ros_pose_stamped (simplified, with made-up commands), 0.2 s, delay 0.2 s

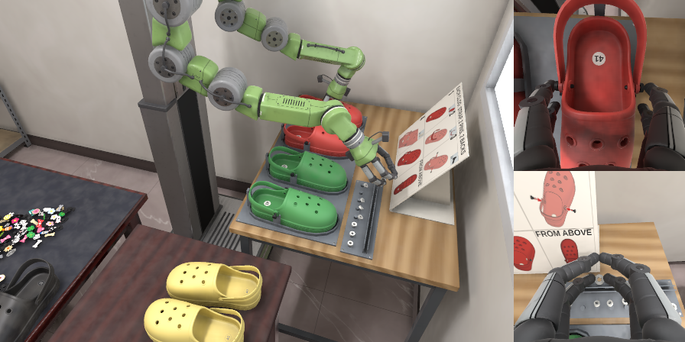R 673 -135 140, 72 2 -70, 1 -100 -2, 0, tips 18 -7 146, 18 7 146, -18 13 146, -18 -14 146. L 392 320 44, -34 0 -94, -1 100 0, 126, tips 18 74 146, 18 -71 148, -18 -72 147, -18 72 147. Base. Camera 615 -1040 898, -28 70 -66, 94 35 -3
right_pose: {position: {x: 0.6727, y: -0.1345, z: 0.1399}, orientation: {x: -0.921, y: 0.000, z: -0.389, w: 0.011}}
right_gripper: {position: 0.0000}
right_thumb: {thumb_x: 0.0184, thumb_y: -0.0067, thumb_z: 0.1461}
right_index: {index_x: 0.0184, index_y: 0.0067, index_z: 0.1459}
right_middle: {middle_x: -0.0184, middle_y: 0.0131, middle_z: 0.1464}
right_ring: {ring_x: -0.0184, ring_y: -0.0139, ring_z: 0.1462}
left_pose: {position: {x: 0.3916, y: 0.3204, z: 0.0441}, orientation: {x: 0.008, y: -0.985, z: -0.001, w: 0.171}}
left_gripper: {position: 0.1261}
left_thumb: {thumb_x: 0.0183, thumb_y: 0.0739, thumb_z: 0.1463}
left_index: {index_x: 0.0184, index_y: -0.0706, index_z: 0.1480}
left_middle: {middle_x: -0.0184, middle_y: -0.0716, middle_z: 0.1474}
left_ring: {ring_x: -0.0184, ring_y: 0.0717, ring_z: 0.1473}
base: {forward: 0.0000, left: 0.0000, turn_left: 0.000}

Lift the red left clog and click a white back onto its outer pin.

right_pose: {position: {x: 0.6728, y: -0.1345, z: 0.1398}, orientation: {x: -0.921, y: 0.000, z: -0.389, w: 0.011}}
right_thumb: {thumb_x: 0.0184, thumb_y: -0.0043, thumb_z: 0.1448}
right_index: {index_x: 0.0184, index_y: 0.0037, index_z: 0.1441}
right_middle: {middle_x: -0.0184, middle_y: 0.0080, middle_z: 0.1445}
right_ring: {ring_x: -0.0184, ring_y: -0.0088, ring_z: 0.1444}
left_pose: {position: {x: 0.3920, y: 0.3193, z: 0.0470}, orientation: {x: 0.008, y: -0.985, z: -0.001, w: 0.171}}
left_gripper: {position: 0.0388}
left_thumb: {thumb_x: 0.0183, thumb_y: 0.0273, thumb_z: 0.1511}
left_index: {index_x: 0.0184, index_y: -0.0030, index_z: 0.1437}
left_middle: {middle_x: -0.0184, middle_y: -0.0027, middle_z: 0.1439}
left_ring: {ring_x: -0.0184, ring_y: 0.0028, ring_z: 0.1438}
base: {forward: -0.0001, left: 0.0000, turn_left: 0.000}
